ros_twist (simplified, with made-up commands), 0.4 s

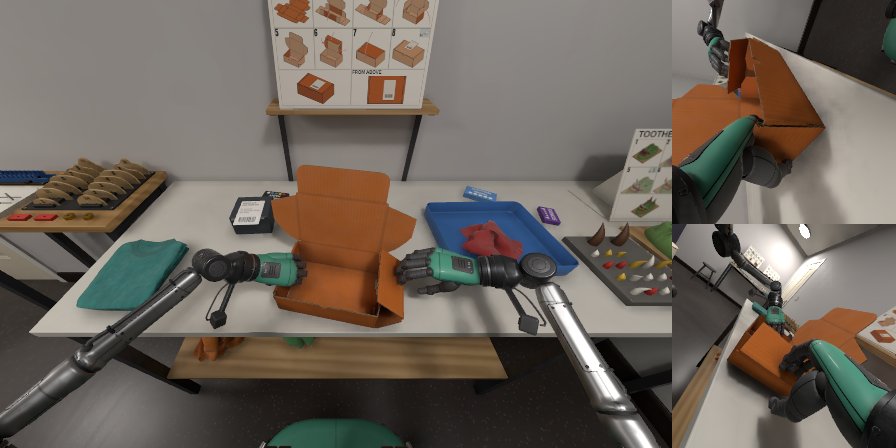R 404 -178 77, 18 49 -85, 18 83 52, 46, tips 15 16 124, 21 75 125, 4 80 125, -12 78 121, -28 80 109. L 465 122 19, 55 -5 -83, 10 100 0, 5, tips 14 -39 122, 21 -59 124, 4 -60 124, -13 -62 121, -27 -62 109. Base. Head 0 38. Camera 123 -1 535, 73 0 -69, 0 -100 0

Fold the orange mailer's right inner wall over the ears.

right_twist: {linear: {x: 0.032, y: 0.106, z: 0.032}, angular: {x: 0.45, y: -0.31, z: -0.16}}
right_gripper: {position: 0.052}
right_thumb: {thumb_x: 0.000, thumb_y: -0.003, thumb_z: 0.000}
right_index: {index_x: -0.002, index_y: 0.010, index_z: 0.001}
right_middle: {middle_x: 0.001, middle_y: -0.003, middle_z: 0.000}
right_ring: {ring_x: 0.000, ring_y: 0.003, ring_z: 0.000}
right_little: {little_x: 0.000, little_y: 0.004, little_z: 0.000}
left_twist: {linear: {x: 0.000, y: 0.000, z: 0.000}, angular: {x: 0.00, y: 0.00, z: 0.00}}
left_gripper: {position: 0.000}
left_thumb: {thumb_x: 0.003, thumb_y: -0.017, thumb_z: -0.008}
left_index: {index_x: 0.001, index_y: 0.010, index_z: -0.001}
left_middle: {middle_x: -0.001, middle_y: 0.004, middle_z: -0.002}
left_ring: {ring_x: 0.000, ring_y: 0.000, ring_z: 0.000}
left_little: {little_x: 0.000, little_y: 0.000, little_z: 0.000}
cmd_vel: {linear: {x: 0.000, y: 0.000}, angular: {z: 0.000}}
head: {pan: 0.00, tilt: 0.00}
